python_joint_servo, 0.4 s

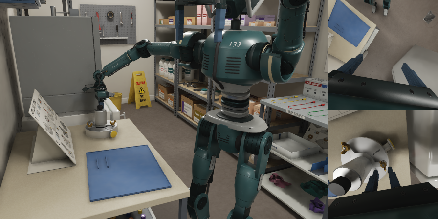R joints 77 91 -113 61 -65 59 -15, 275 -692 103, 4 6 -100, -39 -92 -8, 27. L joints 139 18 -127 55 -43 104 -153, 520 190 564, 0 0 -100, 0 100 0, 110. Torso joints 494. Base. Camera 1070 621 594, -67 -67 -31, -71 71 0
right.servo_j([1.340, 1.582, -1.966, 1.062, -1.140, 1.038, -0.264])
right.gripper.move(0.027)
left.servo_j([2.422, 0.310, -2.223, 0.954, -0.752, 1.808, -2.670])
left.gripper.move(0.110)
torso.move(0.494)
base.move(0.000, 0.000, 0.000)

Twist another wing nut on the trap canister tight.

right.servo_j([1.315, 1.532, -1.982, 0.978, -1.073, 1.035, -0.342])
left.servo_j([2.422, 0.309, -2.223, 0.952, -0.752, 1.809, -2.670])
